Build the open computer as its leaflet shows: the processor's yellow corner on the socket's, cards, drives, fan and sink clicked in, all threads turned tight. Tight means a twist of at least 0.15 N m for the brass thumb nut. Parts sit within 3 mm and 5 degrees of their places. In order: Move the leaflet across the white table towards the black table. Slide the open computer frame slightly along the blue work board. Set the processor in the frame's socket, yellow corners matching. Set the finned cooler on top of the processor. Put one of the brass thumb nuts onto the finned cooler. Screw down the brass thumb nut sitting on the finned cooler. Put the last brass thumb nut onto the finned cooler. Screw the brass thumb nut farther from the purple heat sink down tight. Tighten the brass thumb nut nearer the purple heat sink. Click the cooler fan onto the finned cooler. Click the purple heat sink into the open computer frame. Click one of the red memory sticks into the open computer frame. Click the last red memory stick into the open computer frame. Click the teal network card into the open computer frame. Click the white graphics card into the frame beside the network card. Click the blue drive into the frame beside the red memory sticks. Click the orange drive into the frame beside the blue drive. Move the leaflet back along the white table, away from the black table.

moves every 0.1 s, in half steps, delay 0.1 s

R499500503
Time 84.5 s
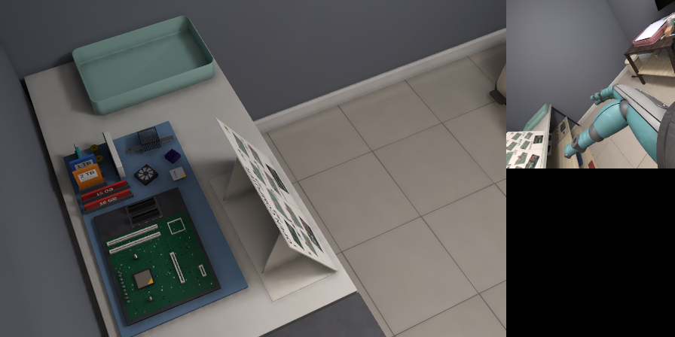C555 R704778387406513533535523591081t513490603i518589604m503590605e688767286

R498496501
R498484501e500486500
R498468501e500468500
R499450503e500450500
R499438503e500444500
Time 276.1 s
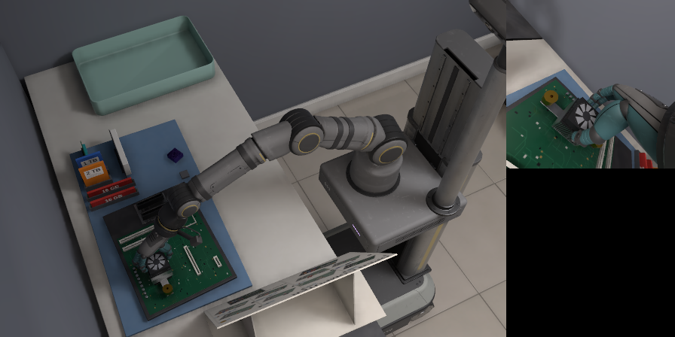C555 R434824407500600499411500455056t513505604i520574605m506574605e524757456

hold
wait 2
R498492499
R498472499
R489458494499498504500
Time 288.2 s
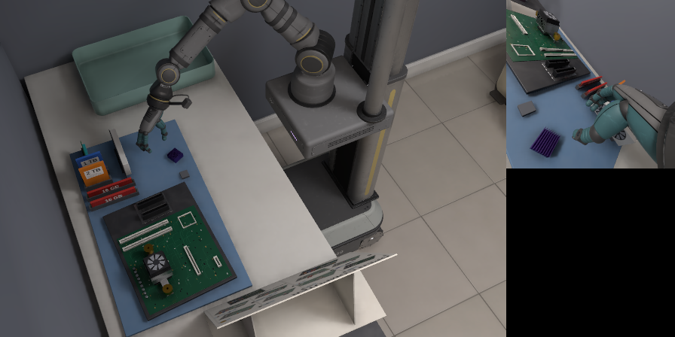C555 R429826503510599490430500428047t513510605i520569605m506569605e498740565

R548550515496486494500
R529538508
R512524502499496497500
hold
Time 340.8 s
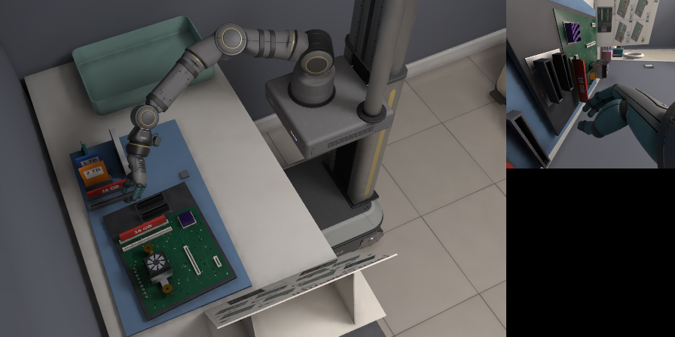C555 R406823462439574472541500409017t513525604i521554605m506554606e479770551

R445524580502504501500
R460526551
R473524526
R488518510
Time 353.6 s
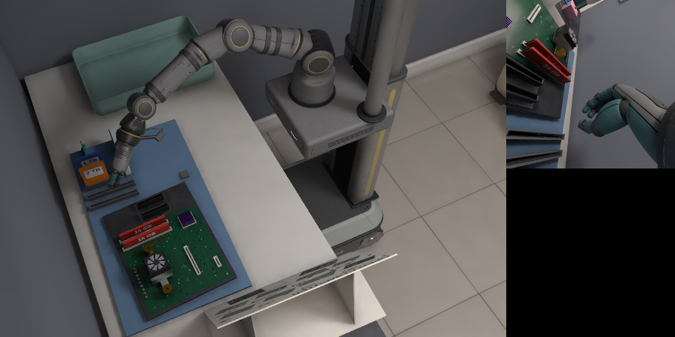C555 R399813468459591490475479405013t513527604i519552606m505552605e484759544

R403486639465586474500
R405488638463586478500
R409500635461584484500
R414518624464578489500
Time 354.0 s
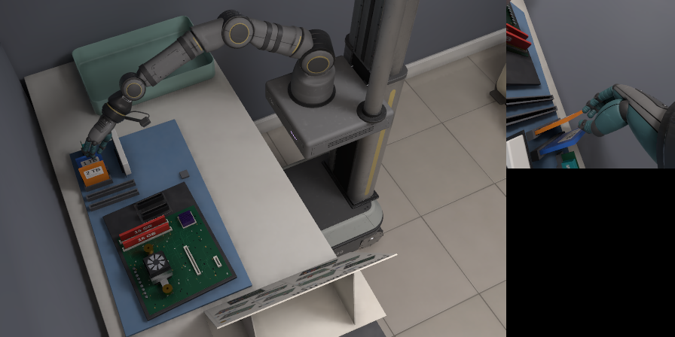C555 R385811487467594490437470429013t513527604i519552606m505552605e484758546

R429542602468564495500
R447562570477546498500
R469568540487528500500
R483558517
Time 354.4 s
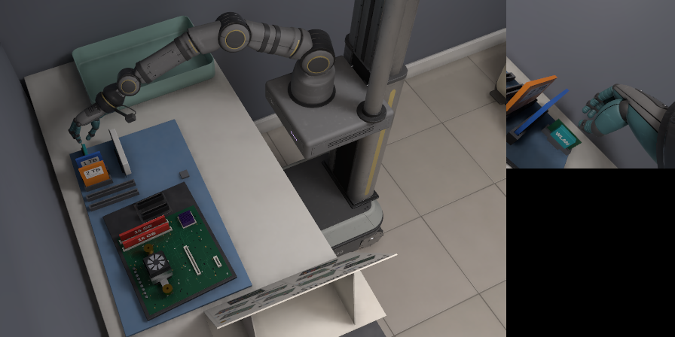C555 R374818503466593485416463460013t513527604i519552606m505552605e482761547

R494538504
R497520501
R500508500
hold
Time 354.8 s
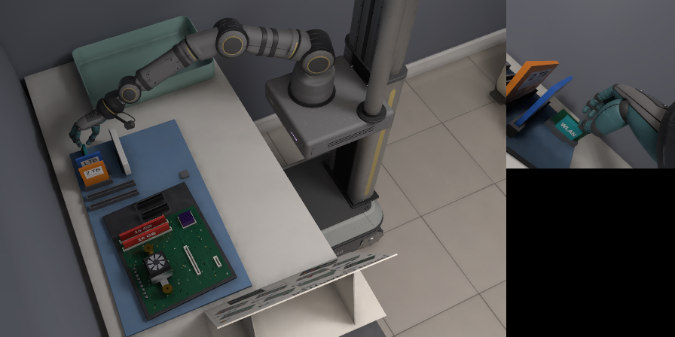C555 R373824504465593486414463464013t513527604i519552606m505552605e481765546

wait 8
R500500500
hold
hold
Rt500494500i501506499m500505500
Rm500506500
hold
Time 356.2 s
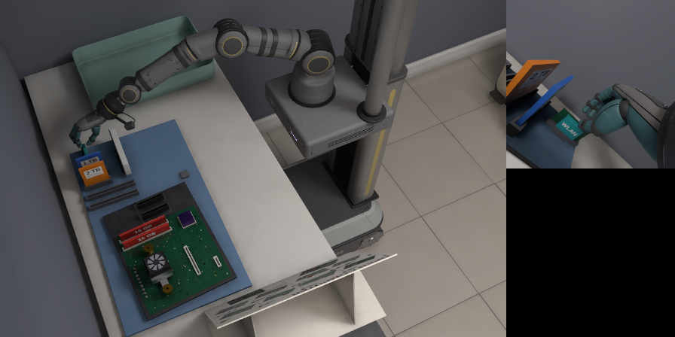C555 R373825504466593486415463464018t513524604i520555605m505555605e481766546

Rt500497500i500502500
R498512499
R494532498
R492548497
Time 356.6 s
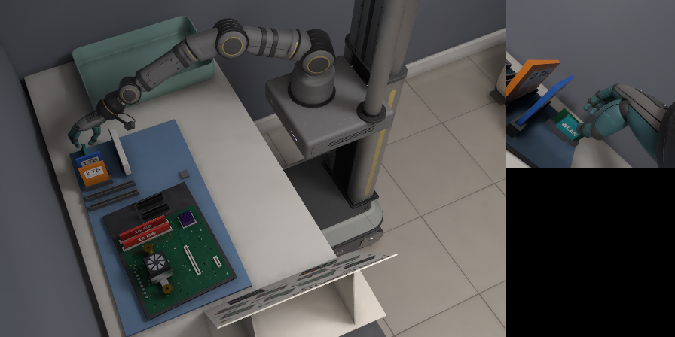C555 R373825504466593486414463464025t513521604i520558605m505558605e480767546

R492548497
R494536498
R496520499
hold
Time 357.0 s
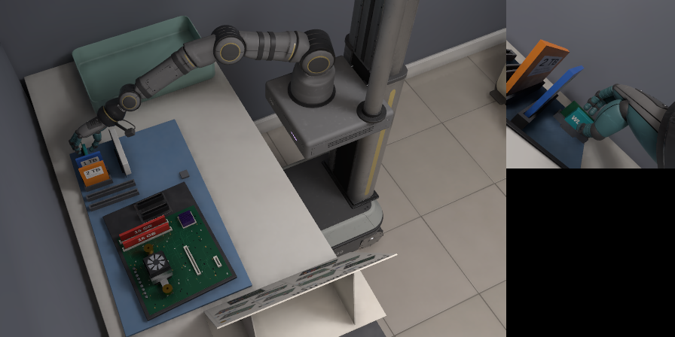C555 R371832503466593486414463464025t513521604i520558605m505558605e479771546

R500502500
hold
hold
Rt500503500i500498500m500497500
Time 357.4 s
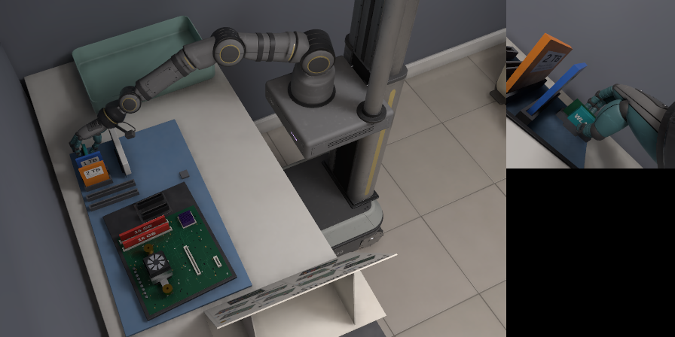C555 R371833503466593486415463464025t513521604i520558605m505558605e478773546

Rt500505500i500496500m500495500
Rm500495500
Rt500504500i500496500m500495500
Rt500503500i500496500m500495500
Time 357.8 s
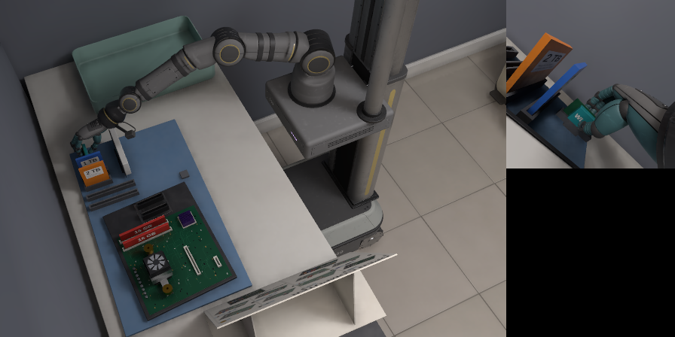C555 R371833503466593486415463464016t513525604i520554605m505553605e478773546

Rt500504500i500496500m500495500
Rt500504500i500496500m500495500
Rt500504500i500496500m500494500
Rt500499500i500496500m500500499
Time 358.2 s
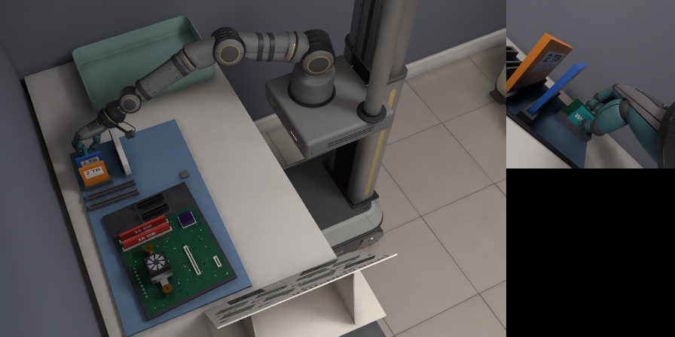C555 R371833503465593486415463464009t513528605i520549605m505548606e478773546

Ri500495500
Rt500506498i499499499m500496498
Rt501513496i499497498m499492497
Rt502518494i498494497m499490497
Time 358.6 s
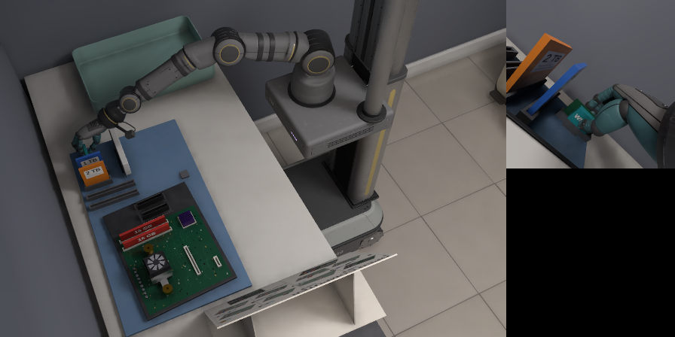C555 R371833503466593486415463464008t513528604i520548605m506548605e479773546

Rt502518494i499493497
R500494500m500490496
R500472500t502516494
R500442500m499490495
R500398500
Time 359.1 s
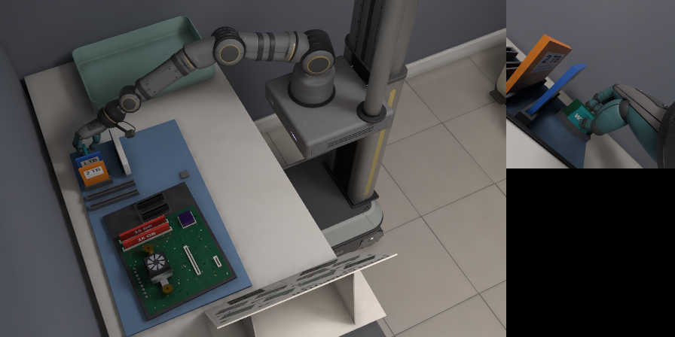C555 R371830503466593486414463464006t513529604i520548605m506547606e479771545

R503370497
R516354486501498498500
R534356470501498496500
R566390441503498492500
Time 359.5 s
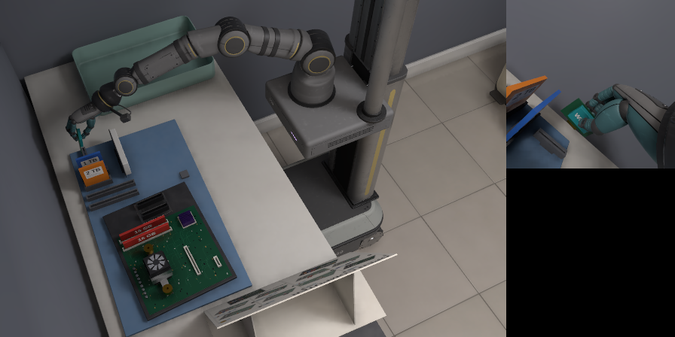C555 R373809502466593486415463463005t513529604i520547605m505546605e484760544

R595434415503498491500
R614480397504498489500
R620508392505498487500
R622522391505498487500
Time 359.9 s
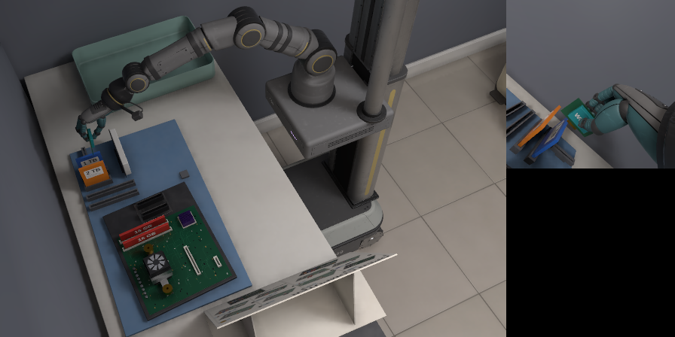C555 R387801489471595487413468462005t514529604i520547605m505546605e492749537

R623528389507498488500
R625528390507498488500
R625528390507498486500
R623528389505498485500t500517494i498494498
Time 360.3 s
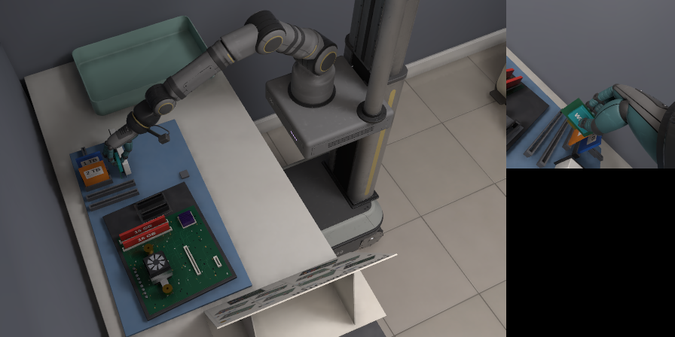C555 R407806471477597490412475460005t514529604i520547605m505546605e504743526

R623528389507496488500
R624530387507496488500
R623528389507496488500
R624528387507498488500
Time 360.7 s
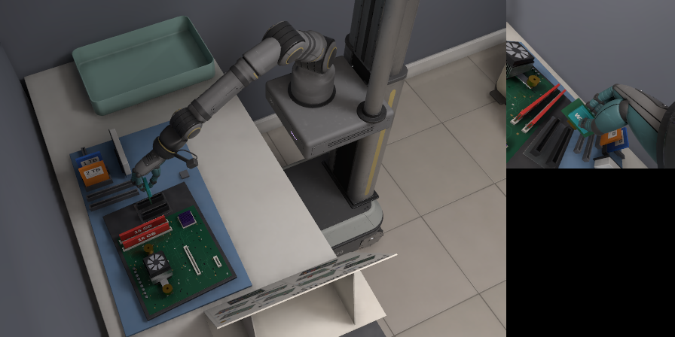C555 R428811453485599493411483458005t513529604i519548605m505546605e516743516

R623528389507498488500
R624528387505498487500
R623528389505496487500
R619530394505496487500e541550451
